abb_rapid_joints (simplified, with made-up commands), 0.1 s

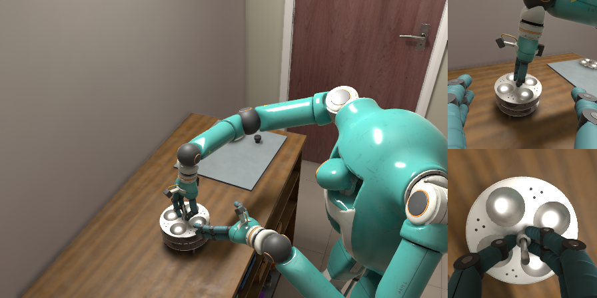R joints 71 41 -50 77 -114 90 -77, 578 -171 112, 14 4 -99, 51 -86 4, 10, tips 0 -15 145, 12 12 146, -12 12 147. L joints 35 30 -26 116 -122 44 -102, 487 -24 220, 47 -85 -25, -87 -49 1, 126, tips 0 75 145, 12 -74 147, -12 -74 147. Torso joints 480. Base. Camera 627 840 1091, -15 -80 -58, -98 20 -3
T_ROB_R: MoveAbsJ [71.0,40.8,-49.6,77.0,-114.0,90.1,-77.0], v10, fine, tool0;
T_ROB_R: g_MoveTo 10.2;
T_ROB_R: Set_thumb [0.0,-15.3,145.4];
T_ROB_R: Set_index [11.5,11.6,146.4];
T_ROB_R: Set_middle [-11.5,12.3,146.5];
T_ROB_L: MoveAbsJ [35.2,30.1,-25.9,115.6,-121.7,44.4,-102.2], v10, fine, tool0;
T_ROB_L: g_MoveTo 126.1;
T_ROB_L: Set_thumb [0.0,75.1,145.5];
T_ROB_L: Set_index [11.5,-74.1,146.5];
T_ROB_L: Set_middle [-11.5,-74.1,146.5];
Set_torso [479.6];
Set_base [0.0,0.0,0.0];

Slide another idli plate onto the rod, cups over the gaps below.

T_ROB_R: MoveAbsJ [71.1,40.9,-49.6,77.1,-114.0,90.2,-76.9], v10, fine, tool0;
T_ROB_R: g_MoveTo 15.5;
T_ROB_R: Set_thumb [0.0,-18.9,145.4];
T_ROB_R: Set_index [11.5,15.1,146.4];
T_ROB_R: Set_middle [-11.5,15.8,146.5];
T_ROB_L: MoveAbsJ [35.2,30.1,-25.8,115.7,-121.7,44.5,-102.2], v10, fine, tool0;
Set_base [-0.1,0.0,0.0];
